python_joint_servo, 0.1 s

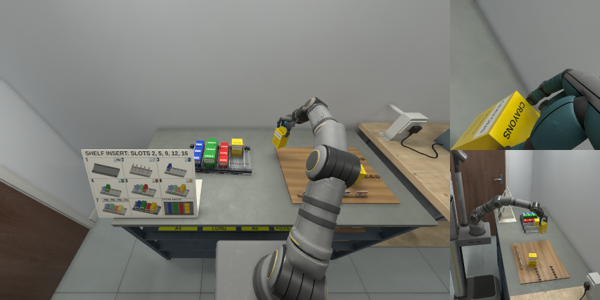R joints 28 45 14 57 18 52 -49, 640 -132 181, 0 0 -100, 94 35 0, 36, tips 12 5 105, 13 70 105, 6 37 53. Torso joints 559. Base. Head 0 46. Camera 21 158 682, 70 0 -72, 0 -100 0
arm.servo_j([0.484, 0.780, 0.238, 0.991, 0.308, 0.900, -0.849])
arm.gripper.move(0.036)
arm.move_thumb(0.012, 0.005, 0.105)
arm.move_index(0.013, 0.070, 0.105)
arm.move_middle(0.006, 0.037, 0.053)
torso.move(0.559)
base.move(0.000, 0.000, 0.000)
head.move(0.000, 0.801)

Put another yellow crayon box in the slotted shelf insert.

arm.servo_j([0.458, 0.758, 0.345, 0.971, 0.313, 1.056, -1.036])
arm.gripper.move(0.021)
arm.move_thumb(0.014, 0.023, 0.104)
arm.move_index(0.014, 0.052, 0.103)
